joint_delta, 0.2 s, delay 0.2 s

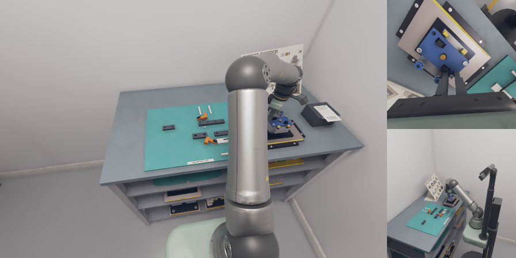R joints 2 46 -50 88 38 65 74, 517 -318 98, 0 0 -100, -73 69 0, 14. Torso joints 531. Base. Head -9 49. Camera 10 138 660, 65 -10 -75, -15 -99 0

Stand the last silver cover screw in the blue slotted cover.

R465462485500470529464500 B500500500 E499500
